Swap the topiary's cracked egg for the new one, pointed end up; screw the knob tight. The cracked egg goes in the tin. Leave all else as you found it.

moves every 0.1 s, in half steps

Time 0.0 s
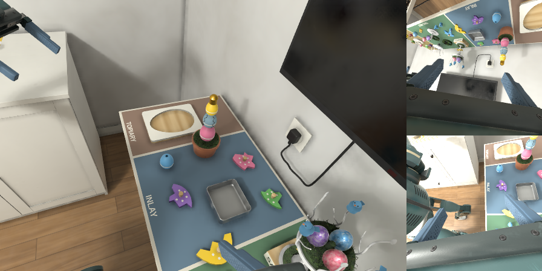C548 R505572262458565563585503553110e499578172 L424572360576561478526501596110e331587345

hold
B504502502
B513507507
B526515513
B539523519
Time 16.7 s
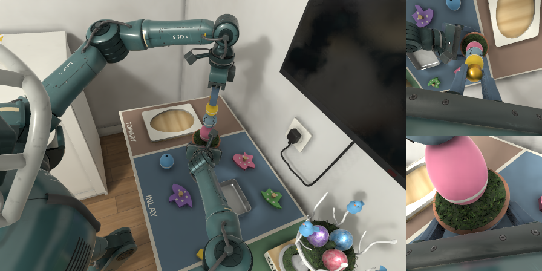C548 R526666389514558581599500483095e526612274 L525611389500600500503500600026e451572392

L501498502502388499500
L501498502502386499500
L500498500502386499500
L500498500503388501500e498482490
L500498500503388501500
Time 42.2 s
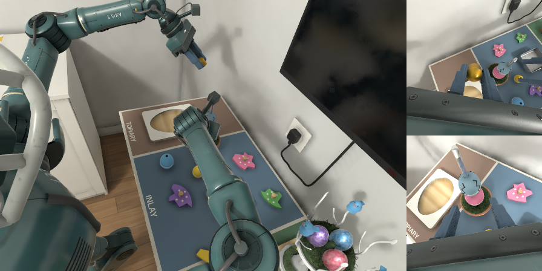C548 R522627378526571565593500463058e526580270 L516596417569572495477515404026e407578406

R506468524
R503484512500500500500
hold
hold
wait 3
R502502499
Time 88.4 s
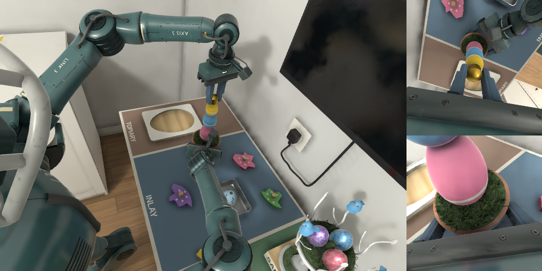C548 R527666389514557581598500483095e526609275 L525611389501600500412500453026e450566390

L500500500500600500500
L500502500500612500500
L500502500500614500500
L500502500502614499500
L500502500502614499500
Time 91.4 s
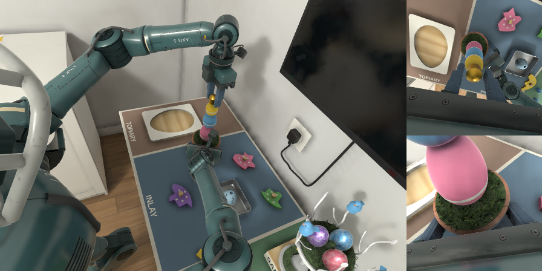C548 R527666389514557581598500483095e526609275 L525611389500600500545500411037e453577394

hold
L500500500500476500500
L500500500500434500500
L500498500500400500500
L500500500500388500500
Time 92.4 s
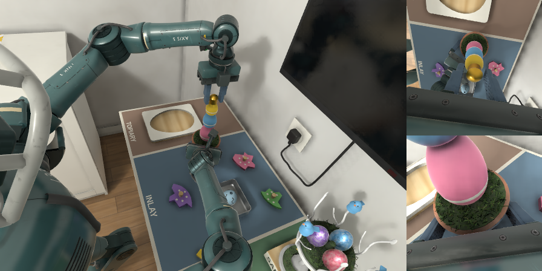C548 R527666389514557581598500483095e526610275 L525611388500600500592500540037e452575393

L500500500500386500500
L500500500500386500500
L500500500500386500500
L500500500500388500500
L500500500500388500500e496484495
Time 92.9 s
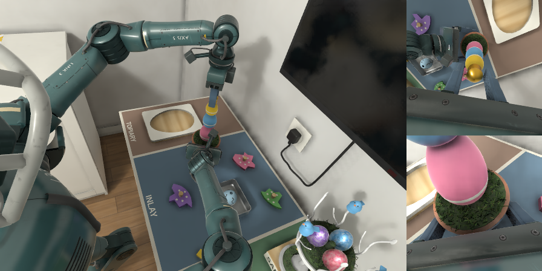C548 R527666389514557581598500483095e526609275 L525611388500600500515500599037e452573393

L500500500500386500500
L500498500500386500500
L500500500500386500500
L500500500500386500500
L500500500500386500500
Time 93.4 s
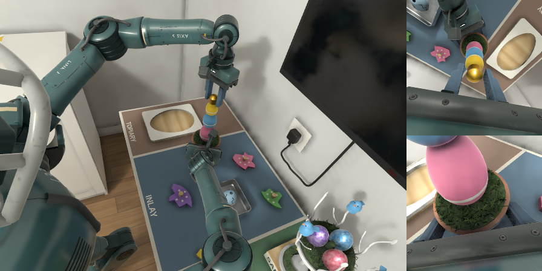C548 R527666389514557581598500483095e526609275 L525611389500600500424500565037e451570392

L500500500500386500500
L500500500500388500500e497484493
L500500500500388500500
L500498500500386500500
L501500502500386500500
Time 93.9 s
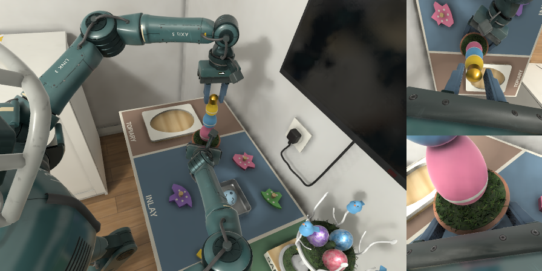C548 R527666389514557581598500483095e526609275 L525611388500600500405500470037e450567390

L501500502500410500500
L500500500500454500500
hold
hold
L500500500500500500500
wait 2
L500500500500500500463
hold
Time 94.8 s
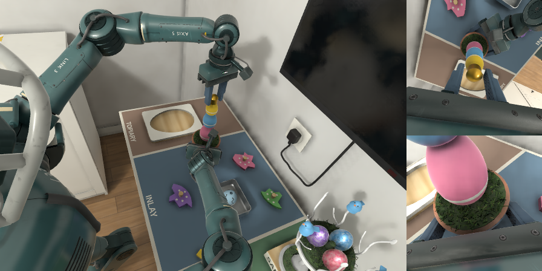C548 R527666389514557581598500483095e526609275 L525611389500600500418500443036e450566390

hold
hold
hold
hold
L500500500500524500500
L500500500500568500500
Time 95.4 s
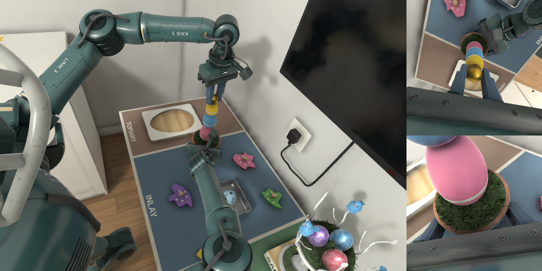C548 R527666389514557581598500483095e526609275 L525611389500600500415500447026e450566390

L500500500500600500500
L500500500500612500500e500508504
L500500500500614500500
L500500500500614500500
L500502500500614500500
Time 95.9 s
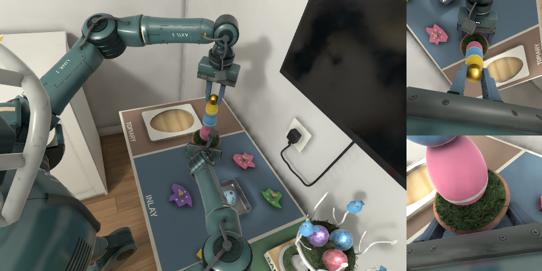C548 R527666389514557581598500483095e526609275 L525611389500600500408501539026e451569391

L500502500500614500500
L500502500500614500500
L500502500500614500500
L500502500502614499500
L500502500502614499500e501504502
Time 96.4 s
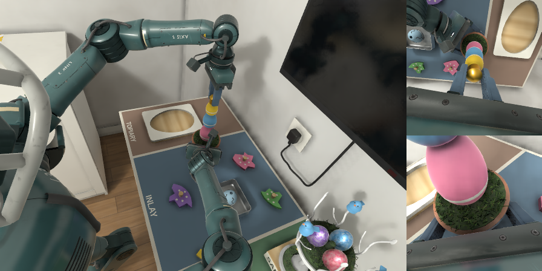C548 R527666389514557581598500483095e526609275 L525611389501600500484500599026e451572393

L500502500500614500500
L500502500500614500500
L500502500502614499500
L500502500502612499500
L500502500502612499500
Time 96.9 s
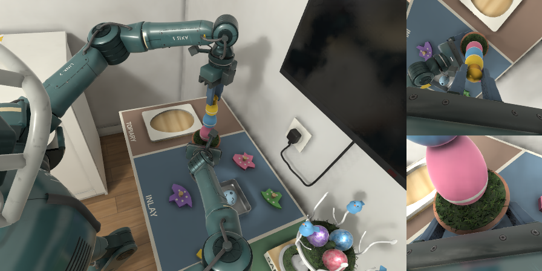C548 R527666389514557581598500483095e526610275 L525611389501600500575500566026e452575393

L500502500502614499500
L500502500500614500500
L500502500500614500500e500502500
L500502500502614499500
L499502498502614499500
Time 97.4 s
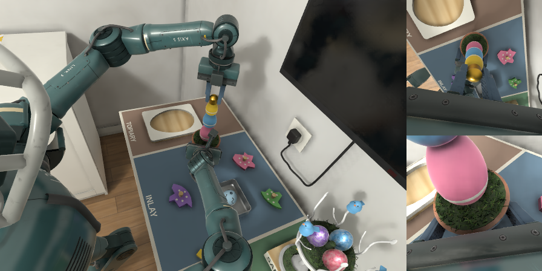C548 R527666389514557581598500482095e526610275 L525611389500600500596500472026e452576394

L500502500500616500500
R500500500500498500500 L499502498500616500500
L500502500500594500500
L500502500500550500500
hold
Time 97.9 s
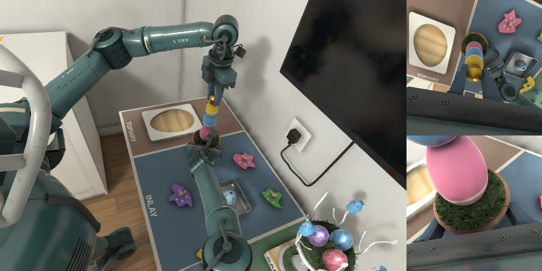C548 R527666389515557581598500482095e526610275 L525611389501600500546500411027e453578394

L500502500500504500500
hold
hold
R500500500500498500515 L500502500500502500529
hold
hold
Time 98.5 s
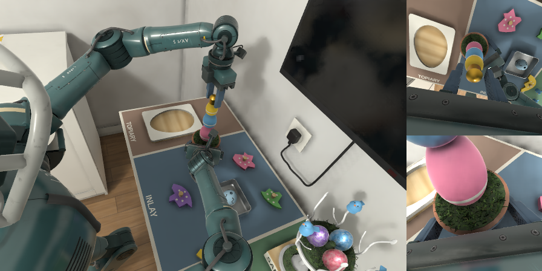C548 R527666389515557581598500482110e526610275 L525612389501600500545500411045e453578394

hold
hold
hold
R497498493 L500490500
R494490476 L500474500
R494476457 L497454497
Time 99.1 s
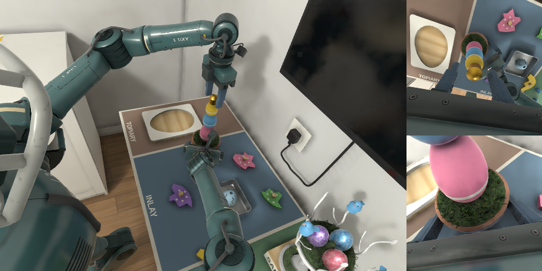C548 R526665387514557581598500483110e528610273 L525609389501600500545500411055e453577394

R492458442 L491440493501500497500e493466490
R490440437498500501500 L480440489506500489500e466456502
R490420437496500500500 L465454485512500477500e432466523
R492410440490498502500 L454470479517500469500
R493410449484498503500e503394466 L448478475517500464500
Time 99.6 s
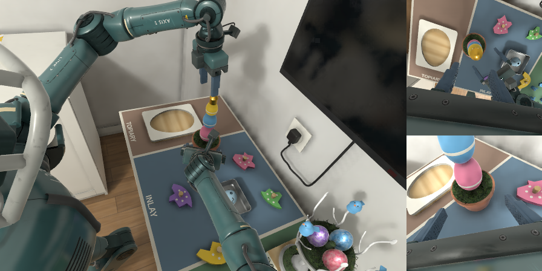C548 R524648372514559579599500483110e535597259 L518597385515599508545500411055e441570397

R493422459484500503500e492402477 L452480475514500468500
R494444472486500502500 L459482481513500475500
R497468484 L475490487508500483500
L488496492
R500498500
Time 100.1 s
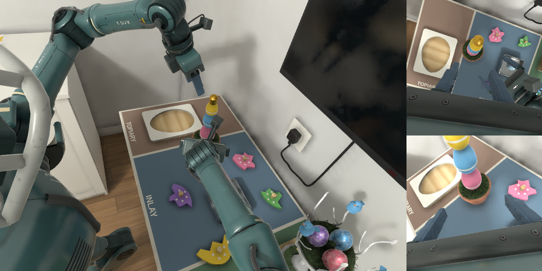C548 R522635365513567574599500483110e534582255 L509593381535592517545499411055e427571402

hold
hold
R500500500
hold
hold
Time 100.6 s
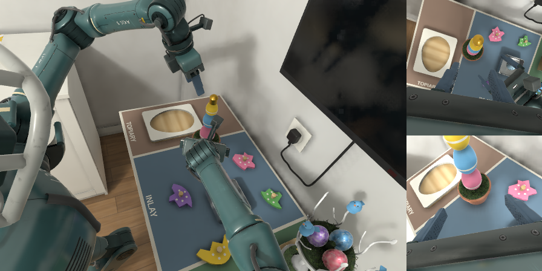C548 R522635365512567574599500483110e534582255 L509593381534593517545499411055e428571402

hold
hold
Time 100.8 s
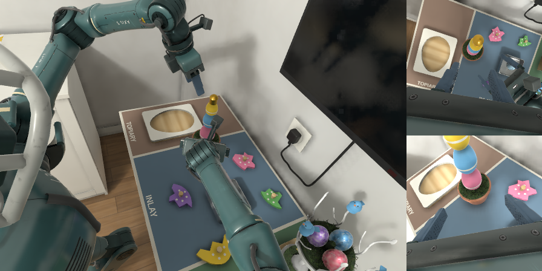C548 R522635365512567574599500483110e534582255 L509594381534593517545499411055e428571402

hold
hold
hold
hold
hold
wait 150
done
